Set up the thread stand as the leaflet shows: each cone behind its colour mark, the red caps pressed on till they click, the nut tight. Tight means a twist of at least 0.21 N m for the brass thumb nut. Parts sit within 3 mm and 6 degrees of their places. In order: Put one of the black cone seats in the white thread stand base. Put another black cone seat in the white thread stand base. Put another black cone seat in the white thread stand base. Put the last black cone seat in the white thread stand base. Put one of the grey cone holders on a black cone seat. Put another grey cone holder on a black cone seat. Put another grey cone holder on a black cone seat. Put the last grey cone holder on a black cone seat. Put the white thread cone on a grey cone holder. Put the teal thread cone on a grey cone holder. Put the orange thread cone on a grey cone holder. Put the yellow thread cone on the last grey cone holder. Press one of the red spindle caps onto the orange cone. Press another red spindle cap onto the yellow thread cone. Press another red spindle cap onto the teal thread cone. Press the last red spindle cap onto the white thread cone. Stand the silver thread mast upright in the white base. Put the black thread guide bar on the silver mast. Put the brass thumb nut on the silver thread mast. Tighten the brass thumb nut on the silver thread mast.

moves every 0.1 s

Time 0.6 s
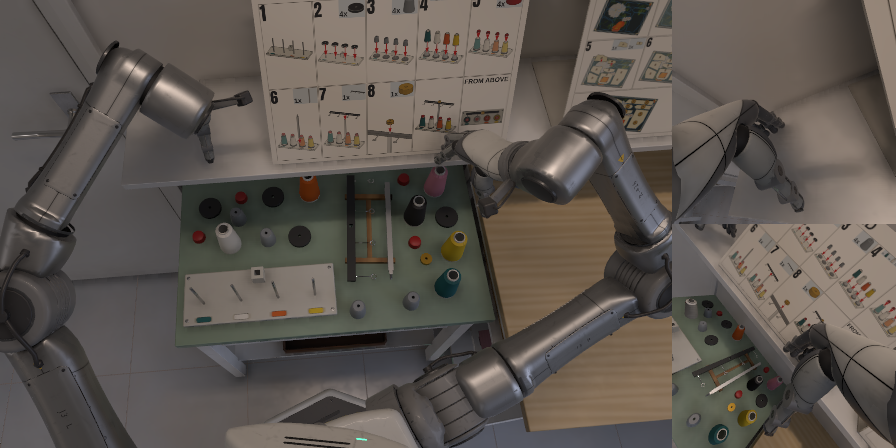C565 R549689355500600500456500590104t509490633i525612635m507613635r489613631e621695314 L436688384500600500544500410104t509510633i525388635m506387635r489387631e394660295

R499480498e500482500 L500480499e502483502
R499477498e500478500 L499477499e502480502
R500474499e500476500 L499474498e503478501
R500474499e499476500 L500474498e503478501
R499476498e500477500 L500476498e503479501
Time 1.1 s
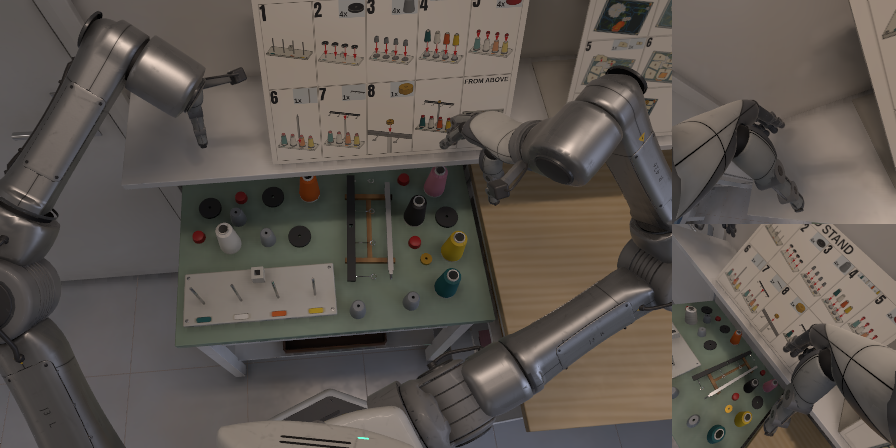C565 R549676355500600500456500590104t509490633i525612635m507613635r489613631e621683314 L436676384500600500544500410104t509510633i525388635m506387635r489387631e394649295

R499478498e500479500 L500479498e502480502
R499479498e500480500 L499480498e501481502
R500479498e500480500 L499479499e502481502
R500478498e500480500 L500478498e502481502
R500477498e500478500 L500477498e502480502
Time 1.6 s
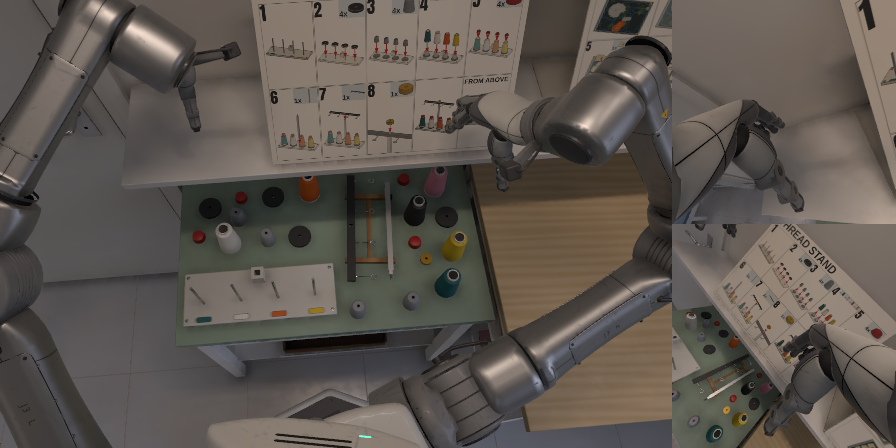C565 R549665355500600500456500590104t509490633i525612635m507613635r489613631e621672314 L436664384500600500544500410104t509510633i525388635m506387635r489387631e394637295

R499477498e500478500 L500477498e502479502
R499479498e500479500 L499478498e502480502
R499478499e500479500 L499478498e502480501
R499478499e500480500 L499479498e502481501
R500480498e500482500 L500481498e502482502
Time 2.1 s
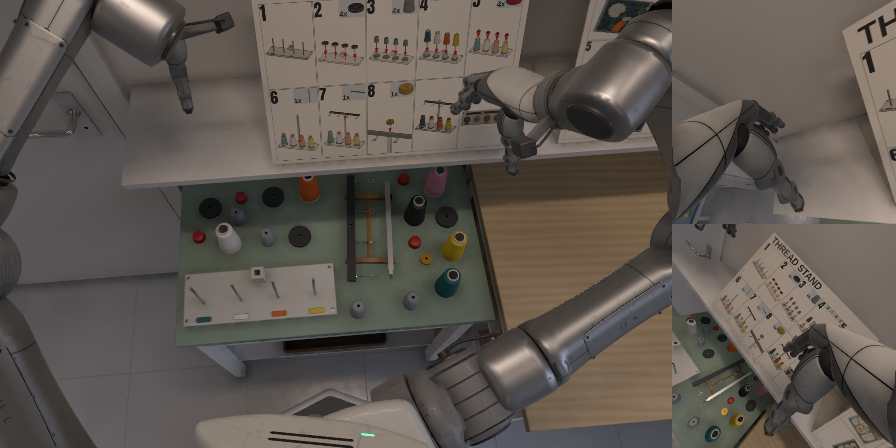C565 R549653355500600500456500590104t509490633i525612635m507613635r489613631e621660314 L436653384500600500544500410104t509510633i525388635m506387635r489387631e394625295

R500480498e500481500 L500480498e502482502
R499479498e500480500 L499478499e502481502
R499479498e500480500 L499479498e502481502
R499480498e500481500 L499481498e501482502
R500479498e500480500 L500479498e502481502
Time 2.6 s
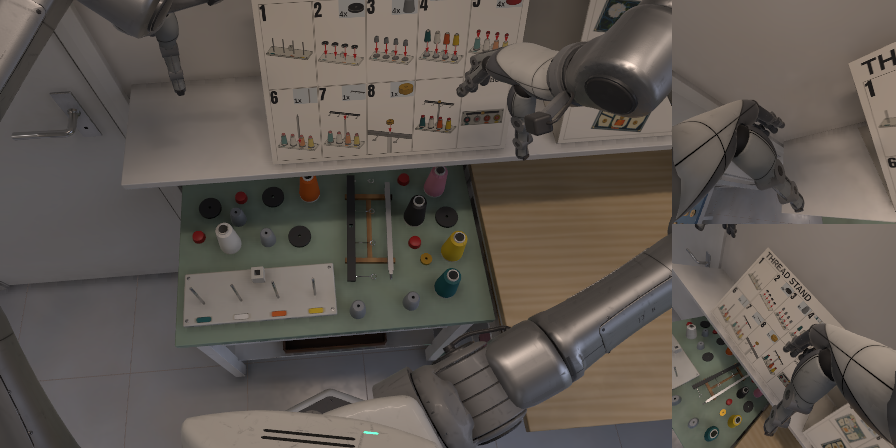C565 R549643355500600500456500590104t509490633i525612635m507613635r489613631e621649314 L436642384500600500544500410104t509510633i525388635m506387635r489387631e394615295

R500477498e500479500 L500477498e502480502
R500477498e500478500 L500477498e502480502
R499478498e500479500 L499478498e502480502
R499479498e500479500 L499478498e502480502
R499478498e500479500 L499477498e502479502
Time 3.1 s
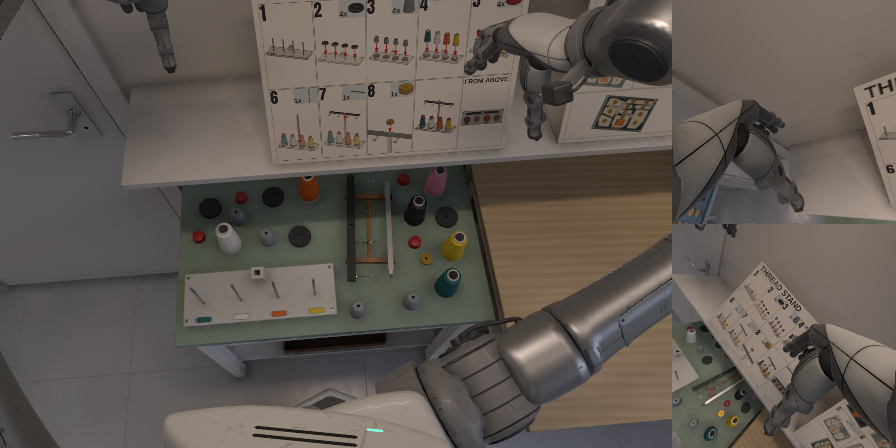C565 R549631355500600500456500590104t509490633i525612635m507613635r489613631e621637314 L436630384500600500544500410104t509510633i525388635m506387635r489387631e394603295

R499477498e500478500 L500478498e502479502
R500476498e500478500 L500477498e502479502
R500477498e500478500 L499477498e502479502
R499476498e500477500 L499476498e502479501
R499477498e500478500 L499477498e502480502
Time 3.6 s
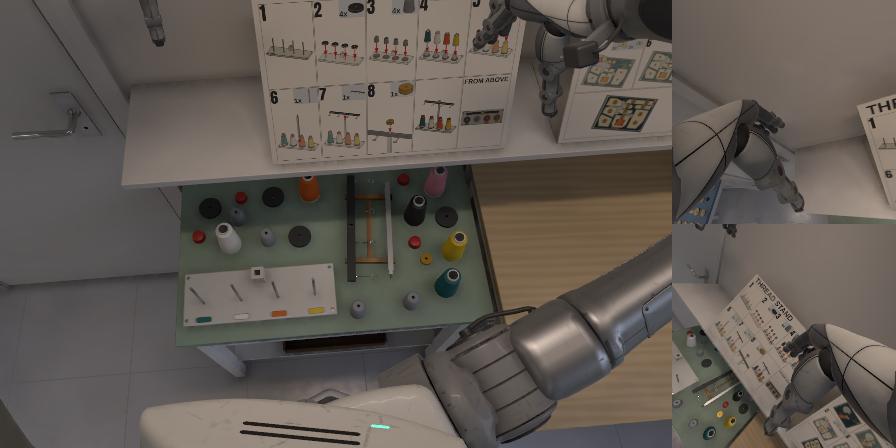C565 R549619355500600500456500590104t509490633i525612635m507613635r489613631e621625314 L436618384500600500544500410104t509510633i525388635m506387635r489387631e394591295

R499479498e500480500 L499479498e501481502
R500483498e501484500 L500484498e500482502
R500487498e501488500 L500488498e500486502
R499491498 L499491498e501492502
R499495498 L499494498
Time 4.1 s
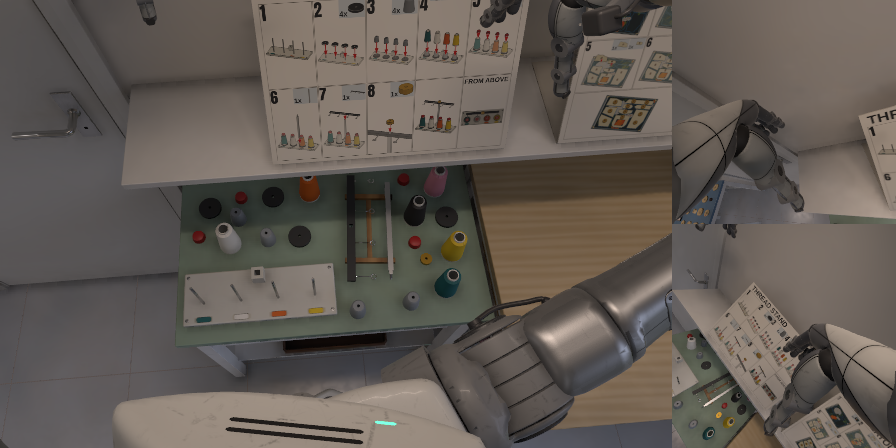C565 R549611355500600500456500590104t509490633i525612635m507613635r489613631e622617314 L436610384500600500544500410104t509510633i525388635m506387635r489387631e393582295

hold
hold
hold
R501499489 L500499487
R504500480 L501499475
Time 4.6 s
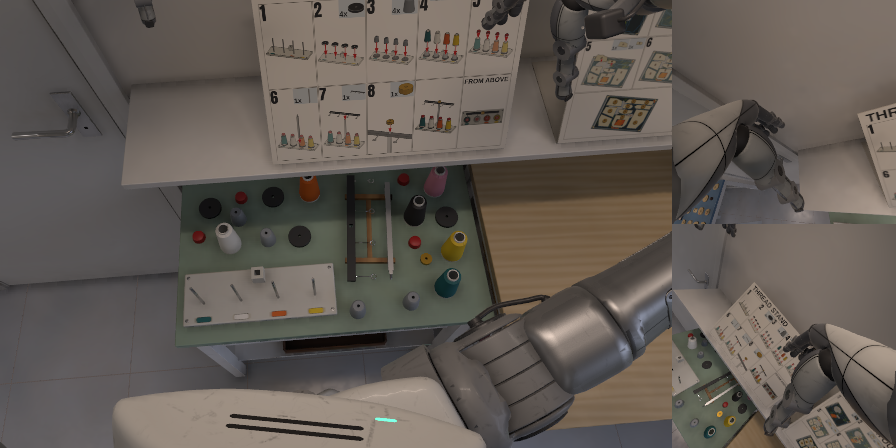C565 R550611353500600500456500590104t509490633i525612635m507613635r489613631e622618314 L436610381500600500544500410104t509510633i525388635m506387635r489387631e392581294

R512504471 L502498462
R522508467e508527494 L503498451
R529511469e511529487 L504498446
R531513474e513527480 L505498444
R524510481e512516477 L505499444
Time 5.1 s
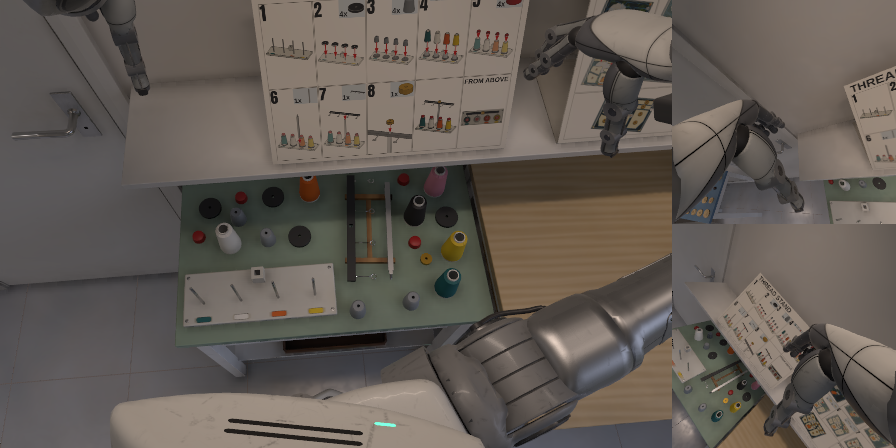C565 R563617338499600501456499590104t509490633i525612635m507613635r489613631e626632309 L438610355500600501544501410104t509510633i525388635m506387635r489387631e380578283

R515506488e509509482 L503499445
R506502493e504503491 L502499447
Re502499495 L502500451
L502499462
L502499474
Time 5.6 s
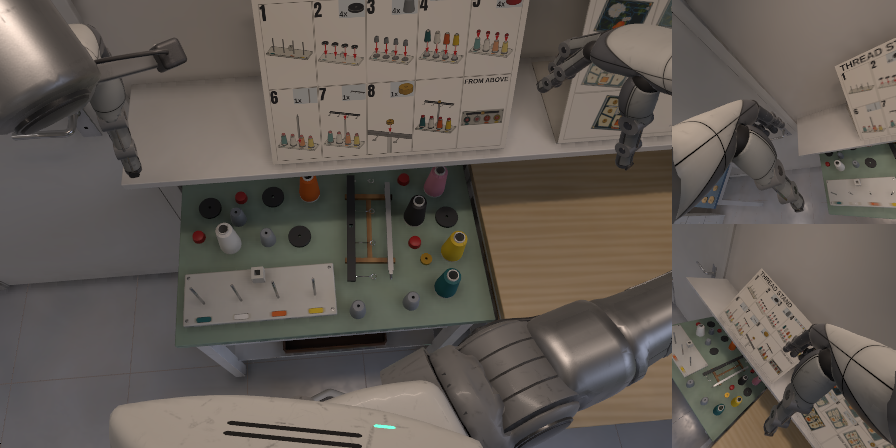C565 R565618336500600500456500590104t509490633i525612635m507613635r489613631e629634304 L439610331500600501544501410104t509510633i525388635m506387635r489387631e372574272

L501499486
hold
hold
hold
hold
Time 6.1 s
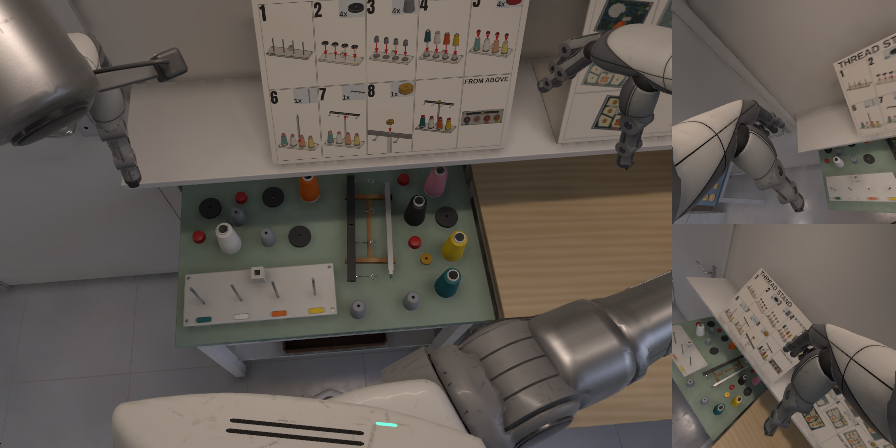C565 R566618336500600500456500590104t509490633i525612635m507613635r489613631e629634304 L440610329500600500544500410104t509510633i525388635m506387635r489387631e372574271

hold
hold
hold
L500499498
R499498497 L500499497
hold
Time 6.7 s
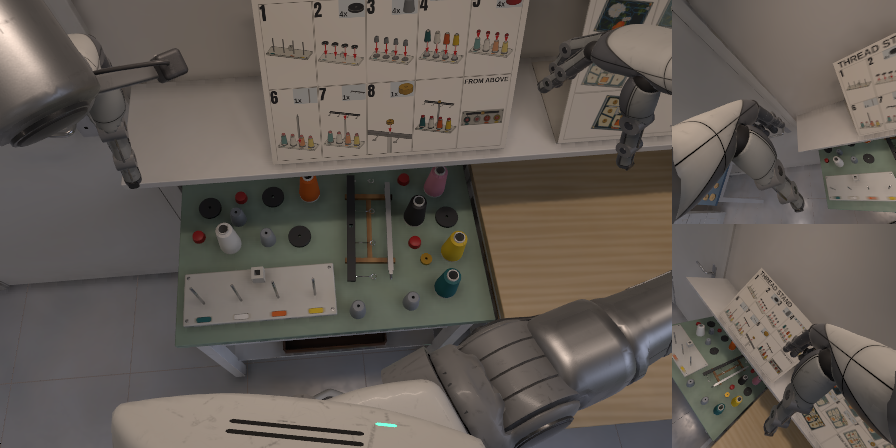C565 R566618336500600500456500590104t509490633i525612635m507613635r489613631e628634304 L440610329500600500544500410104t509510633i525388635m506387635r489387631e372574271

L499498497
hold
hold
L499500498
L500502498500500498500
L501506498499499495500
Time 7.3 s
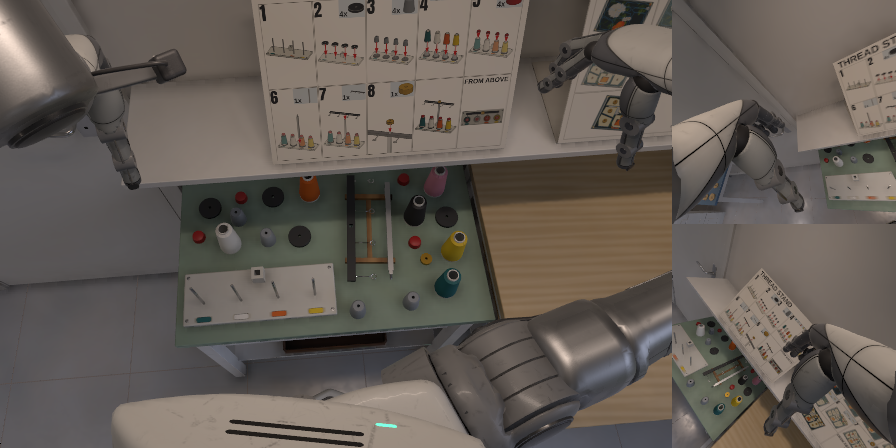C565 R566618336500600500456500590104t509490633i525612635m507613635r489613631e628634304 L440610329501600500544499410104t509510633i525388635m506387635r489387631e372574271

L503511497497499491500
L504515497496498487500
L505518496495497484500e487518501
L507520495493496480500e484522500
L509521493491494476500e481528500
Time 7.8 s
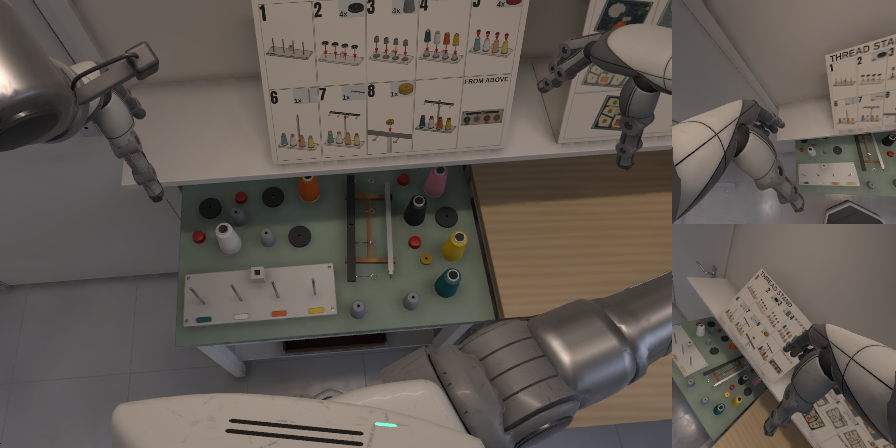C565 R566618336500600500456500590104t509490633i525612635m507613635r489613631e628634304 L444619327527596492545480413104t509510633i525388635m506387635r489387631e365583272

L510521492490492473500e479533499
L511519491488489470500e478537497
L511516491485487467500e477541494
L510513491482484465500
L507508493480481463500
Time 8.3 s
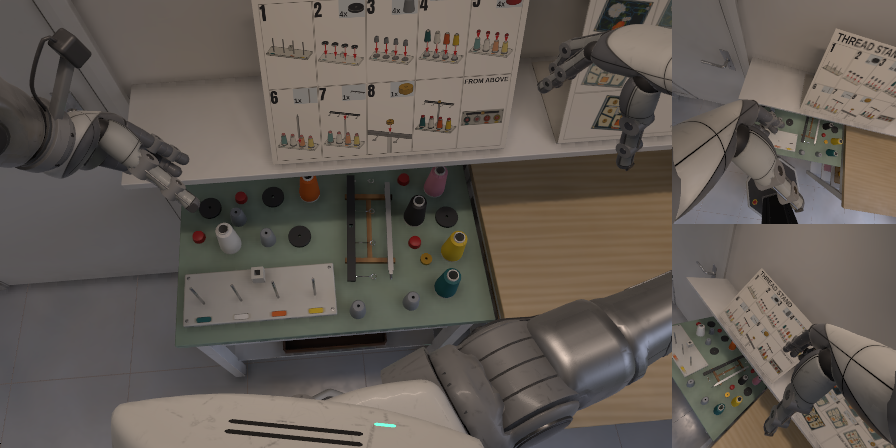C565 R566618336500600500456500590104t509490633i525612635m507613635r489613631e628634304 L453627323576562483538435434104t509510633i525388635m506387635r489387631e353603269

L503504495477479461500
L497501499474476459500e477551476
L490498504471474459500
L481498509467472458500
L471502514465471458500
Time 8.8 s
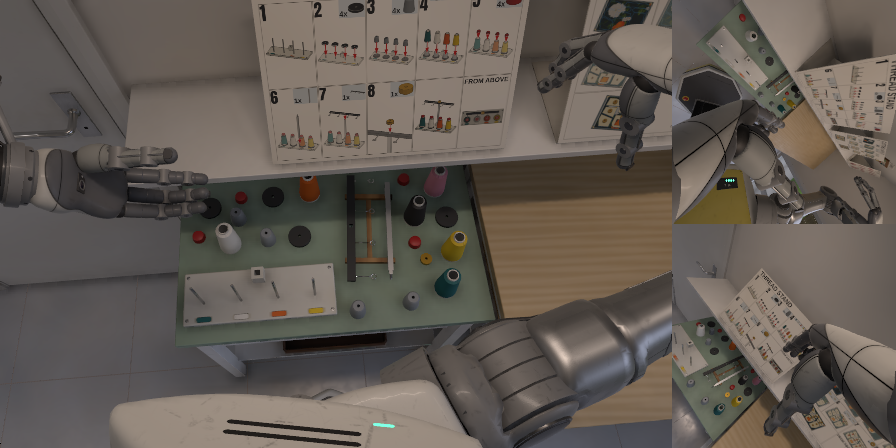C565 R566618336500600500456500590104t509490633i525612635m507613635r489613631e629634304 L452625325600498508499402482104t509510633i525388635m506387635r489387631e342629256

L462508518462470458500
L453515520460469458500
L445525520459469459500
L440536518458469459500
L436548513457468459500
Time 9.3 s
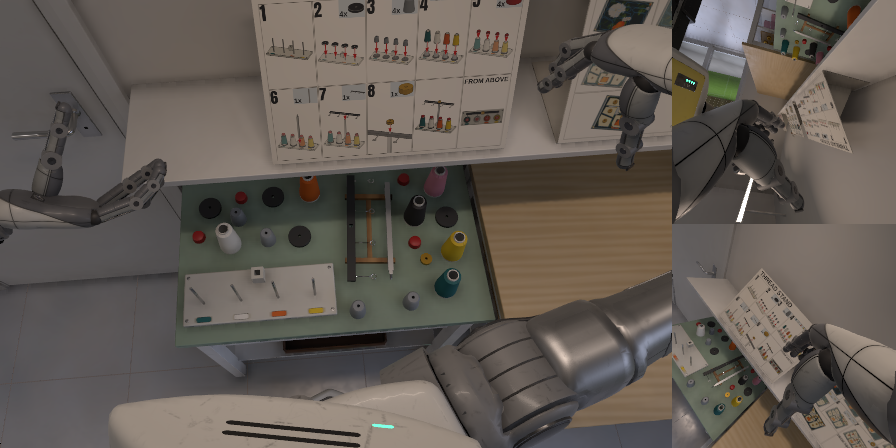C565 R566618336500600500456500590104t509490633i525612635m507613635r489613631e629634304 L423635340550468581421445527104t509510633i525388635m506387635r489387631e337650233

L434560506458468460500
L435570497458468462500
L440576486459469463500
L445580476461469465500
L452582466462469467500
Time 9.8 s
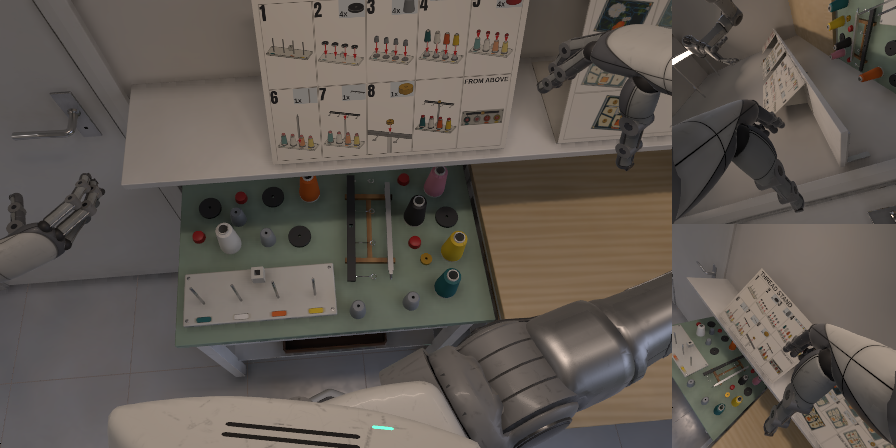C565 R565618336500600500456500590104t509490633i525612635m507613635r489613631e629634304 L387675338492531595403520485104t509510633i525388635m506387635r489387631e339660206

L459581458463470470500
L467577451466471473500
L475572446468472476500
L482564443470474478500e509496470
L488556443472476481500e508495474
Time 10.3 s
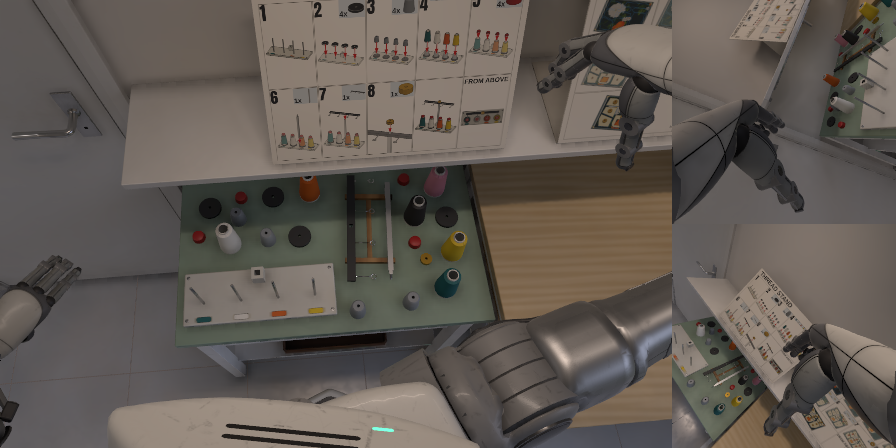C565 R565618336500600500456500590104t509490633i525612635m507613635r489613631e629634304 L370718310483586549443532424104t509510633i525388635m506387635r489387631e344660186

L493548445475479484500e507494478
L496540449478481487500
L498532454481484489500
L500525461484487492500
L501518470488490494500
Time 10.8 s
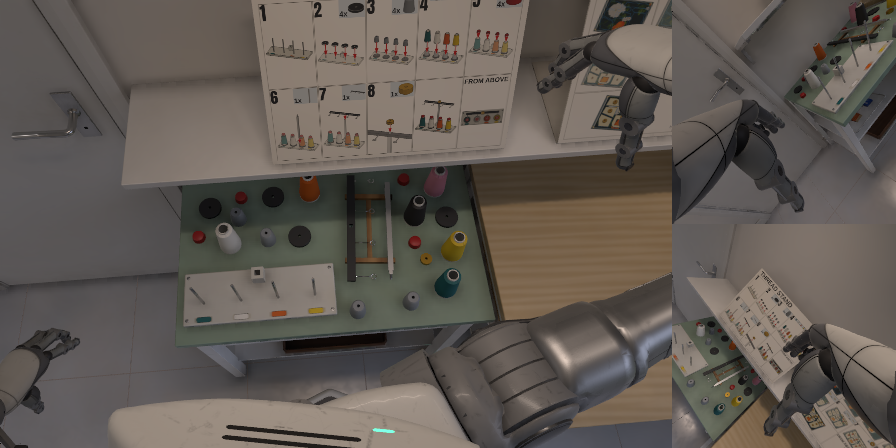C565 R565618335500600500456500590104t509490633i525612635m507613635r489613631e628634304 L368739283496600509477507403104t509510633i525388635m506387635r489387631e347656176

L501511479492493496500
L501506487495496498500
hold
hold
hold
hold
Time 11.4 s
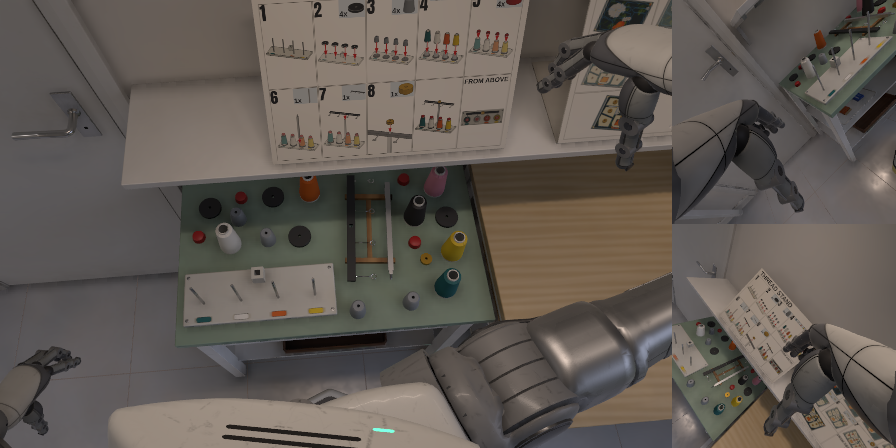C565 R565618336500600500456500590104t509490633i525612635m507613635r489613631e628634304 L369742277500600500484500401104t509510633i525388635m506387635r489387631e347655174

hold
L501499500
hold
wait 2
R502500490e503501494
R505501480e506502486
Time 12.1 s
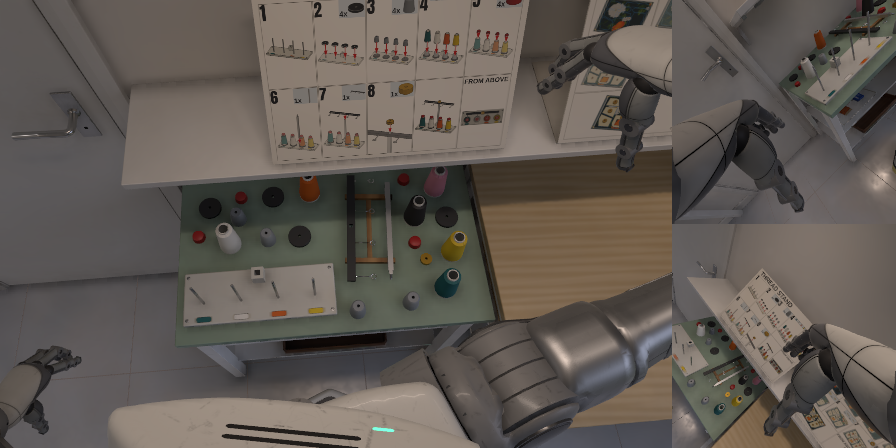C565 R565618335500600500456500590104t509490633i525612635m507613635r489613631e629634303 L369742277500600500484500401104t509510633i525388635m506387635r489387631e347655175

R514505472e511508473
R523509468e513514462
R530512469e513519454
R531514475e510522455
R525511482e506517464
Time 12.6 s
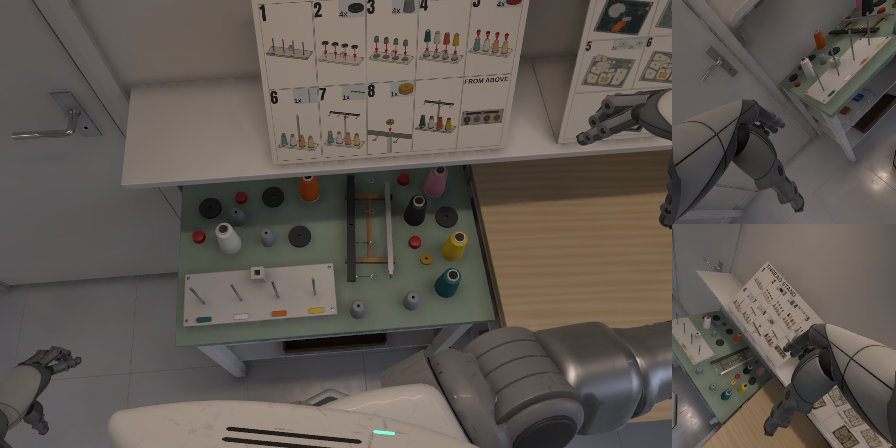C565 R576623320500600500456500590104t509490633i525612635m507613635r489613631e635643283 L369742277500600500484500401104t509510633i525388635m506387635r489387631e347655175

R516507489e503510476
R507503495e501504489
Re500500497
hold
hold
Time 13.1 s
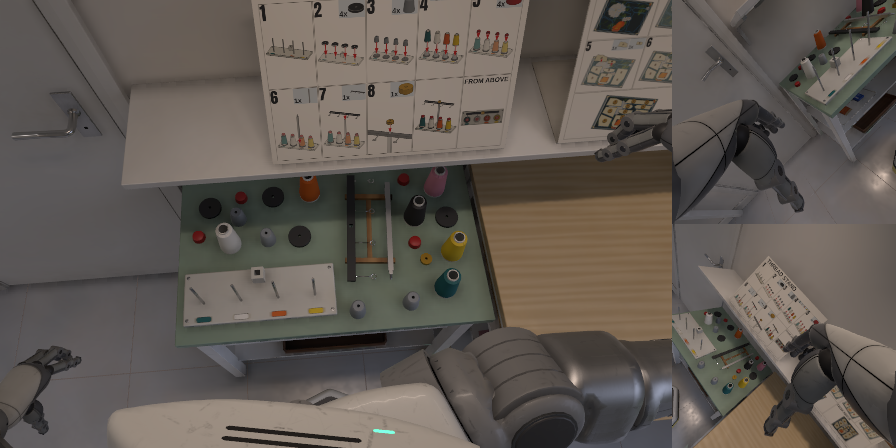C565 R582625317500600500456500590104t509490633i525612635m507613635r489613631e635646276 L369742277500600500484500401104t509510633i525388635m506387635r489387631e347655175

hold
hold
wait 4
R502500491e501501492
R506501481e502504480
R515505472e501509465
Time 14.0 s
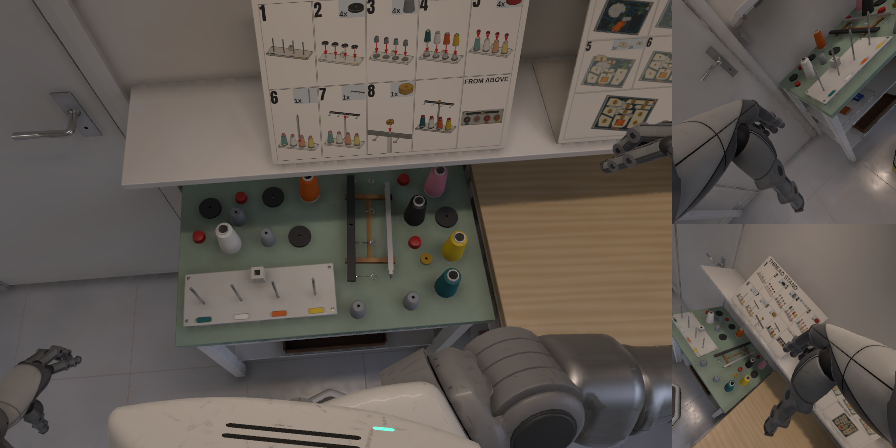C565 R584626312500600500456500590104t509490633i525612635m507613635r489613631e636646272 L369742277500600500484500401104t509510633i525388635m506387635r489387631e347655175

R520508470e500514456
R514506479e499510469
R505502492
hold
hold
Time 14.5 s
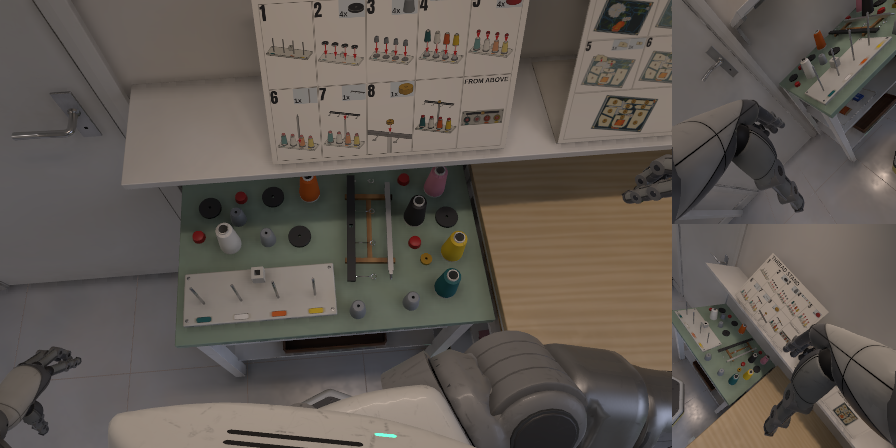C565 R588628305500600500456500590104t509490633i525612635m507613635r489613631e635651260 L369742277500600500484500401104t509510633i525388635m506387635r489387631e347655175

hold
hold
B500500499
B498500491
B494500476
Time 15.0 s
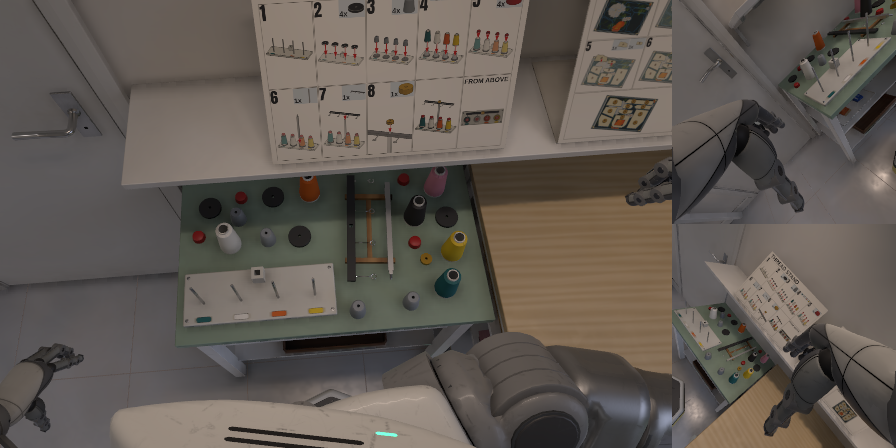C565 R590628303500600500458501591104t509490633i525612635m507613635r489613631e636650258 L370742279500600500482500402104t509510633i525388635m506387635r489387631e347655176

B490500460
L501499498500500500500 B487500447
B485500437
B484501433
B484501434
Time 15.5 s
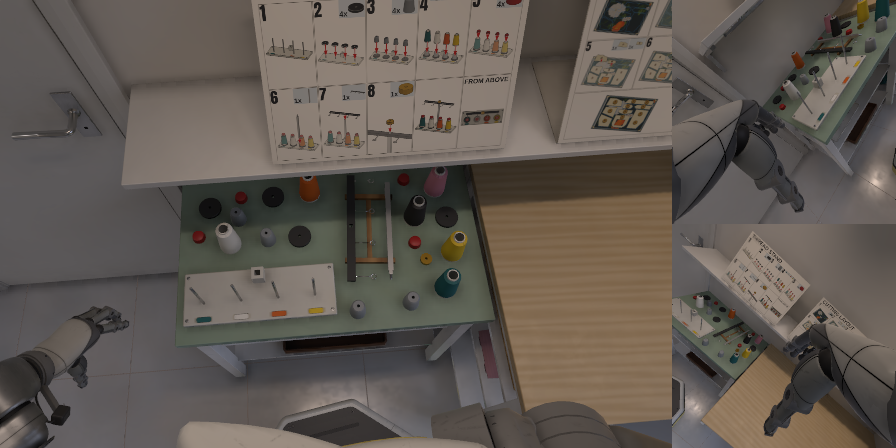C565 R608628272500600500479500598104t509490633i525612635m507613635r489613631e642650222 L388742297500600500461500408104t509510633i525388635m506387635r489387631e342655200

B485500440
B488500450
B492500464
B496500480
hold
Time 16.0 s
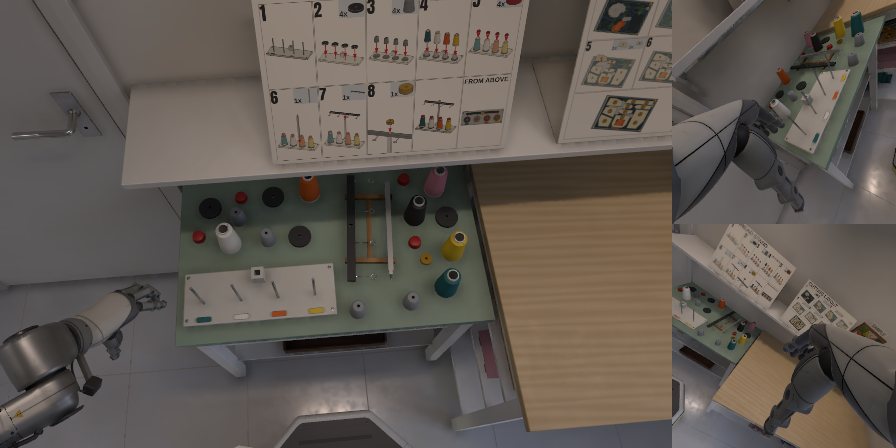C565 R615628252500600500492500600104t509490633i525612635m507613635r489613631e642651193 L400742306500600500449500414104t509510633i525388635m506387635r489387631e342655220

hold
hold
hold
hold
hold
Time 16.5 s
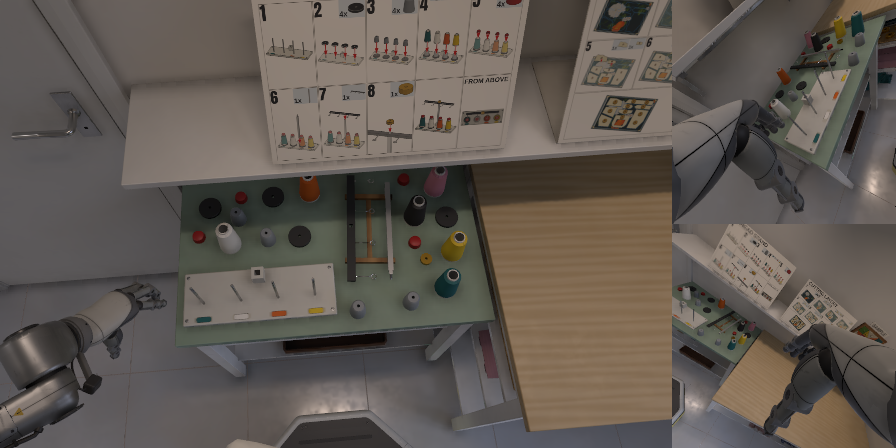C565 R614628252500600500492500600104t509490633i525612635m507613635r489613631e642650193 L400742307500600500449500414104t509510633i525388635m506387635r489387631e342655220

R499500501500501501500
R498501504500502504500
R496503508500504507500
R495505512500507511500
R493507515500509515500
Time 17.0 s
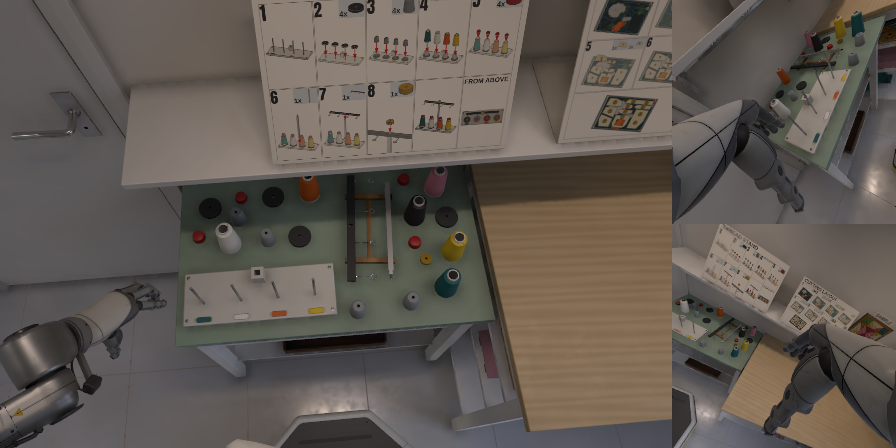C565 R612630257487599500500500600104t509490633i525612635m507613635r489613631e642651193 L400742307500600500449500414104t509510633i525388635m506387635r489387631e342655220

R491509519499511518500
R489511523499513522500
R488512526498516526500
R487513528496518530500e493513492
R486514531495520534500e492515491
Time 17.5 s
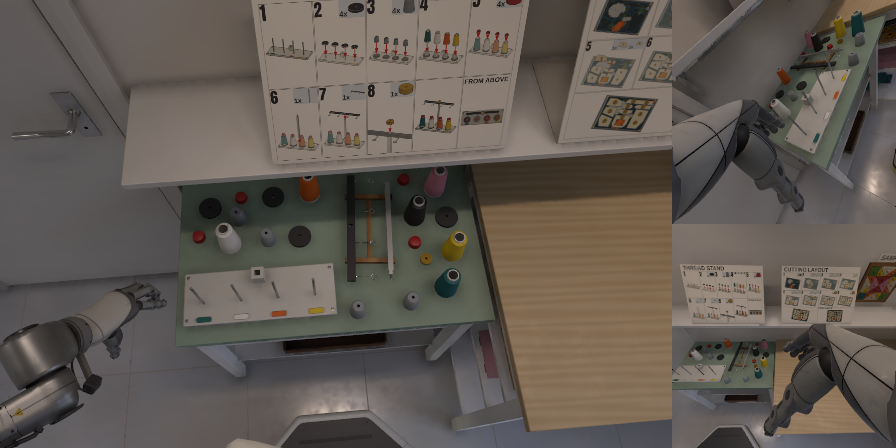C565 R605635269448586503523510597104t509490633i525612635m507613635r489613631e639657191 L400742307500600500449500414104t509510633i525388635m506387635r489387631e342655220

R486515533493523537500e491518491
R487516534491525541500e489520491
R488518535489525544500e488521491
R490520535486526547500
R492522535482527550500
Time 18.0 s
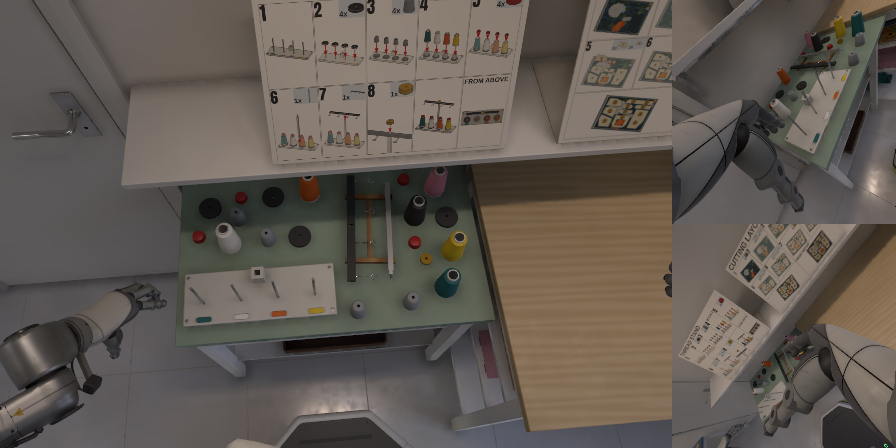C565 R596643292407520529536561571104t509490633i525612635m506613635r489613631e634666187 L400742307500600500449500414104t509510633i525388635m506387635r489387631e342655220

R494525534480528552500
R496530532478528554500e482521488
R498535528475527556500e481520487
R499541525473525558500e481520488
R497546521472524559500e481519488
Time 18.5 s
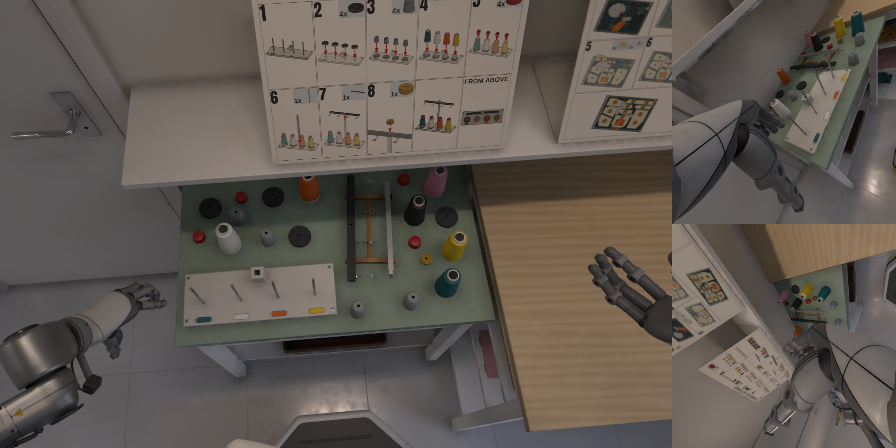C565 R596660310447460575472591529104t509490633i525612635m507613635r489613631e625679183 L400742307500600500449500414104t509510633i525388635m506387635r489387631e342655220

R495551516471523559500e480518488
R491555510471522559500e479516488
R486558505471521559500e479514489
R481559500471519558500e480513490
R476558495473518556500e480512491
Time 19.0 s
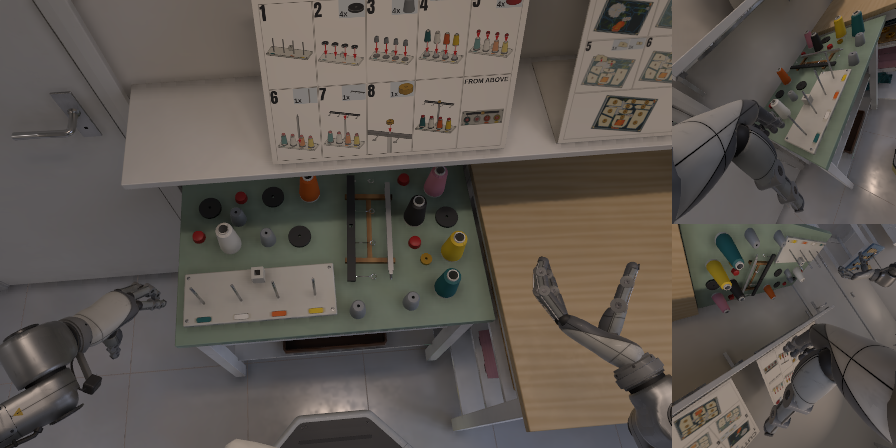C565 R591691316518490598406528520104t509490633i525612635m507613635r489613631e613689177 L400742307500600500449500414104t509510633i525388635m506387635r489387631e342655220

R471555491474517555500e481511491
R467551488475516552500e482510492
R464546485477515549500
R463540484479515545500
R462535483480514541500e488505495
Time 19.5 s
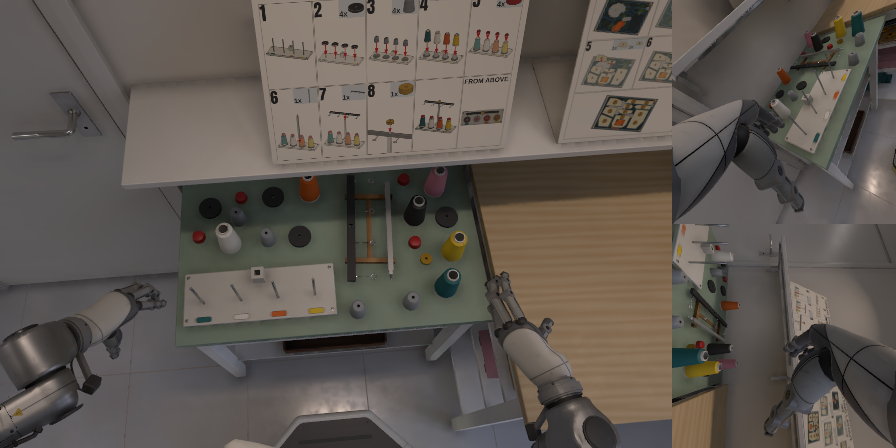C565 R573719308526554580426457552104t509490633i525612635m507613635r489613631e601696173 L400742307500600500449500414104t509510633i525388635m506387635r489387631e342655220

R464529483482512537500e489504496
R467523483485511532500e490504496
R470518484487510528500e491503497
R474514487488509524500e493503498
R479511489490507519500e494502499
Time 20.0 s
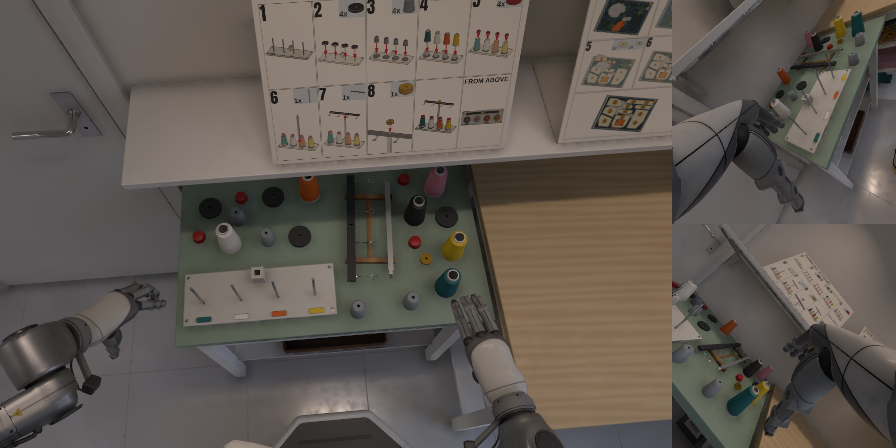C565 R555731300503580560468444576104t509490633i525612635m507613635r489613631e594699171 L400742307500600500449500414104t509510633i525388635m506387635r489387631e342655220

R484508491493505514500e496502499
R489504494495504509500e499501500
R495502497497502505500e501500501
Re501499500
hold
hold
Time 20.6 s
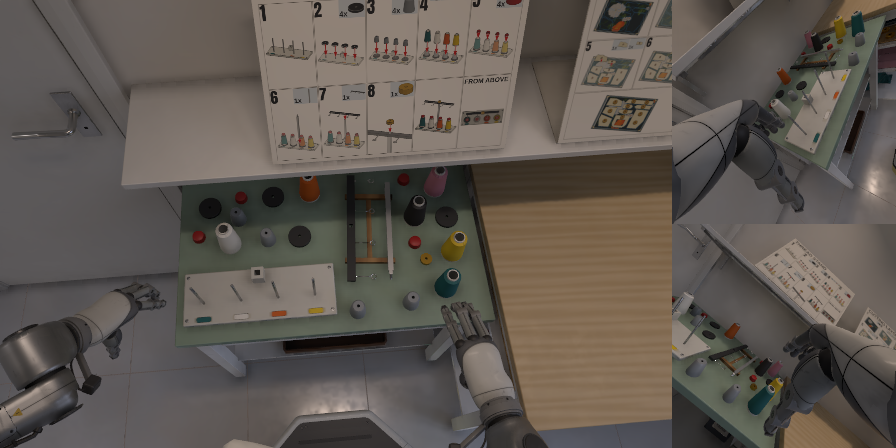C565 R550734297495584555478446581104t509490633i525612635m507613635r489613631e592699171 L400743307500600500449500414104t509510633i525388635m506387635r489387631e342655220

hold
hold
hold
R502500500
R503500500
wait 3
Li499500500m500503500
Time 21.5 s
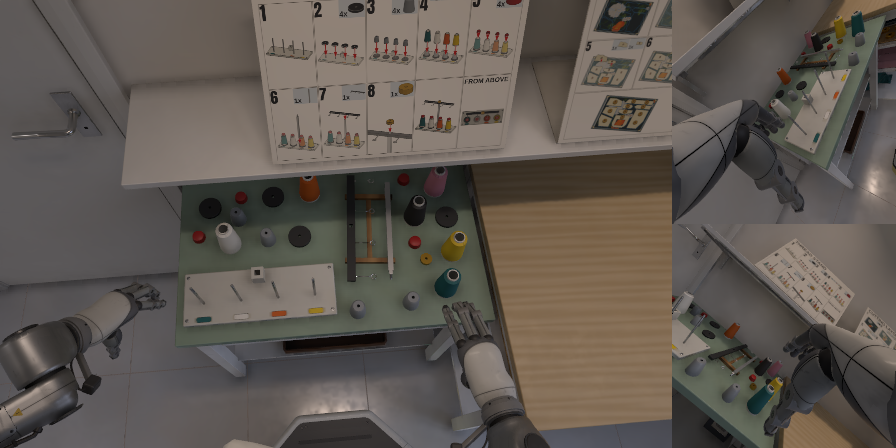C565 R550734298496584555478446581104t509490633i525612635m507613635r489613631e592699171 L400743307500600500449500414104t509510633i525388635m506387635r489387631e342655220

Li497500500m499521497r499514501
Li494500500m499551481r499542493
Li493500500m500558455r500565464
Lm501539452r501551445
Lm501514467r502525454
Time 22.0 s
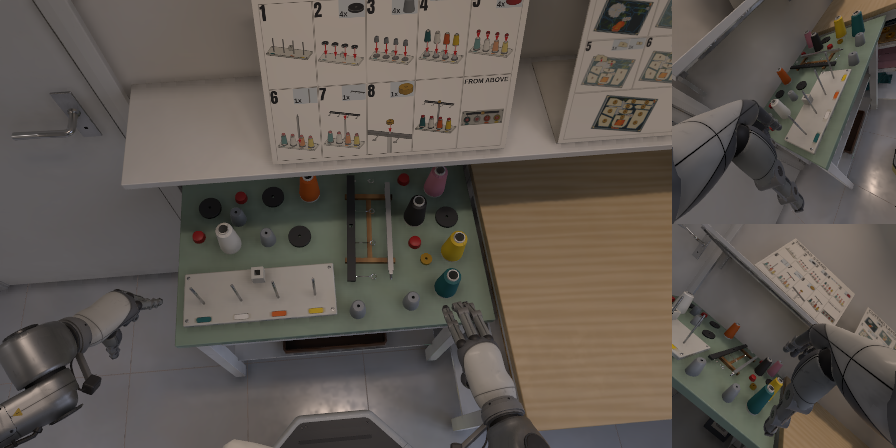C565 R550734298496584555478446581104t509490633i525612635m507613635r489613631e592699171 L400743307500600500449500414074t509510633i517388635m506450594r488453597e342655220

hold
Lm500501496r501501493
Lt500497501i499501500r500499495
L502500505500498499500t501494501i499504501
L503502514499496498500t501491500i499507500
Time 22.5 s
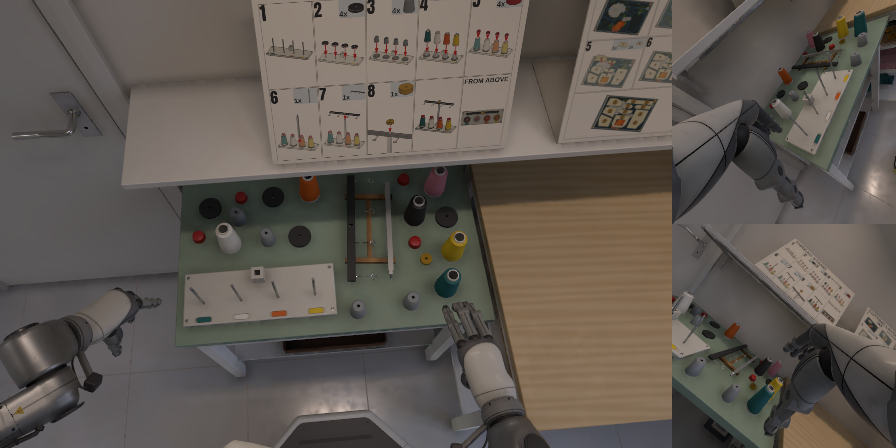C565 R550734297496584555478446581104t509490633i525612635m507613635r489613631e592699171 L400743308501600500451501413066t509505634i516394636m506453581r489457572e342656220

L505507525498493497500t502490500i500507500
L507513535498490496500t501490500i500507499
L508516542498489495500t502490498i501508499
L508517545499488495500i500509496
L509518546499487495500i500504498
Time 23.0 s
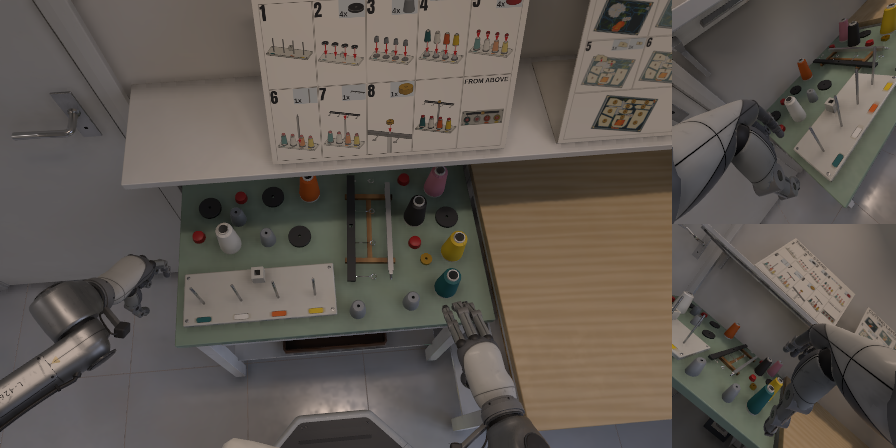C565 R550734298496584555478446581104t509490633i525612635m507613635r489613631e592699171 L404751329511599497469500405044t512491632i516408633m506453581r489457571e348673233

L509518545499488495500t500498499i500501500
L509517546500488495500t501492499i501507501m500500498r500500499
L509517546500488496500t500499498i500502498m500500499r500500499
L509517546500488496500t500495500i500506499m500500499
L509516546501488496500t500489499i500510498m500500497r500500497
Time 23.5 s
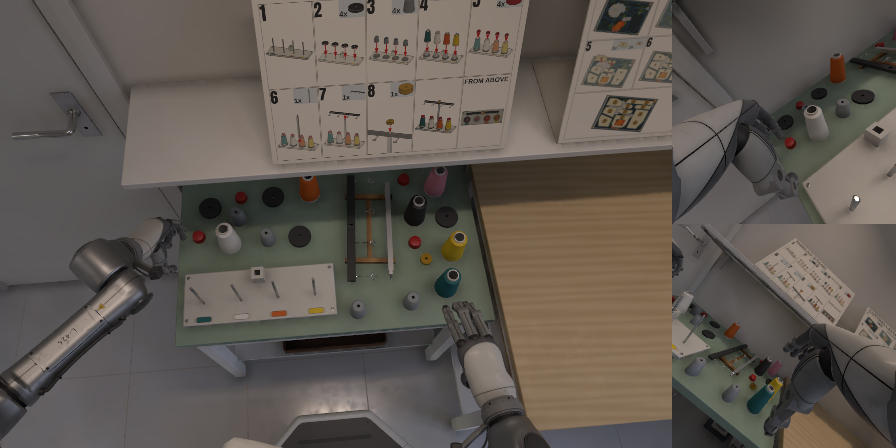C565 R550734298496584555478446581104t509490633i525612635m507613635r489613631e592699171 L410761355521598498490500401036t513485631i516413633m506453579r489457570e361692250

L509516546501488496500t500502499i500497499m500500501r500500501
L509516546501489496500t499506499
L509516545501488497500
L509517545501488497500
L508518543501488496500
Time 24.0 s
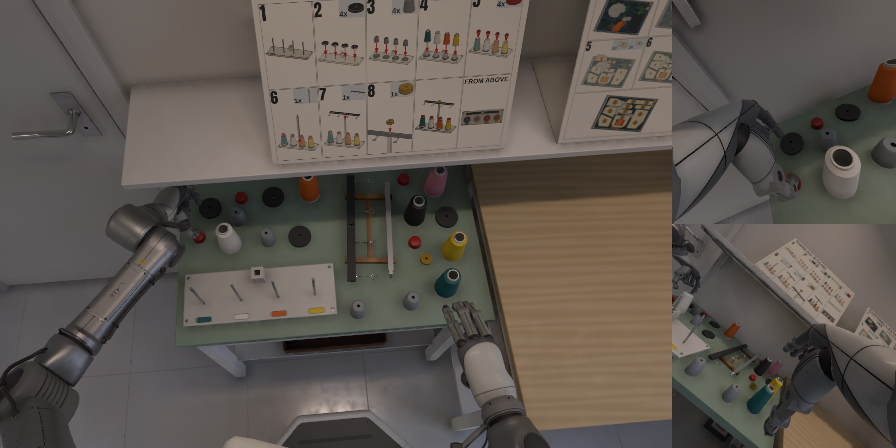C565 R551734298496584555478446581104t509490633i525612635m507613635r489613631e592699171 L415771380529596502511499401041t513489630i516409631m506453580r489457571e380703268

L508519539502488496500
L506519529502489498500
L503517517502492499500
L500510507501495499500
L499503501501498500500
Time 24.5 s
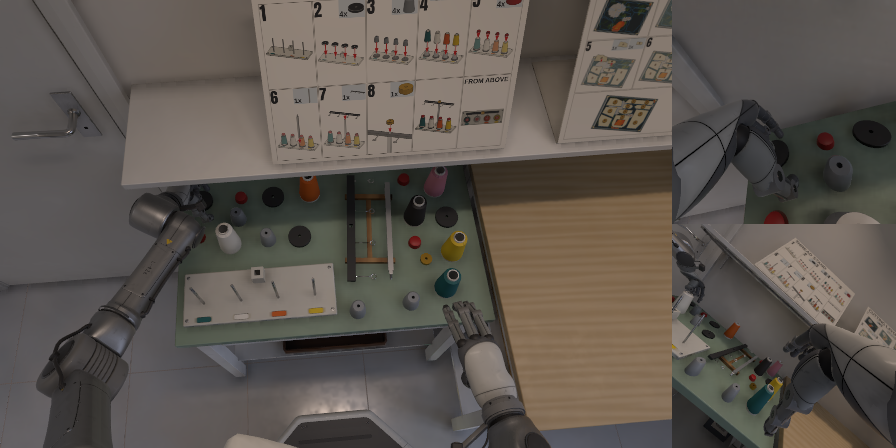C565 R551734298495584555478446581104t509490633i525612635m507613635r489613631e592699170 L418779392534594508525499403042t512489630i516409631m506453580r489457572e396706279

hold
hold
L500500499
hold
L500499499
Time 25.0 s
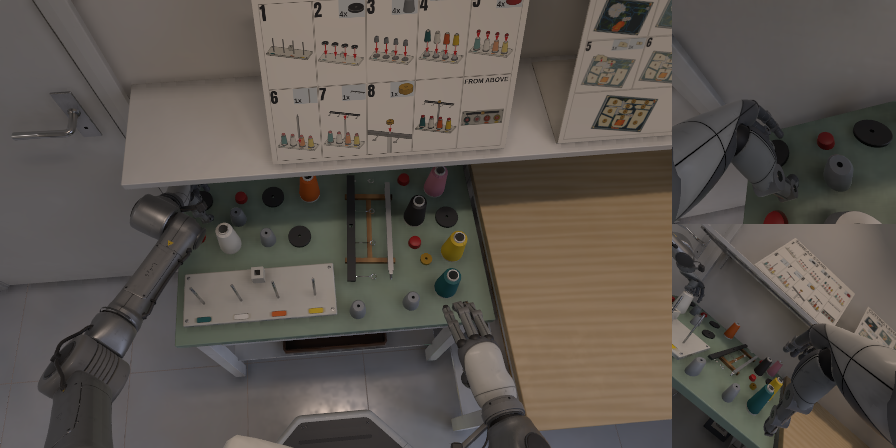C565 R551734298495584555478446581104t509490633i525612635m507613635r489613631e592699170 L418779392533594508525500403042t512489630i516409631m506453580r489457572e396707279

L498497500
L495495503
L491495506
L488497509
L489500509
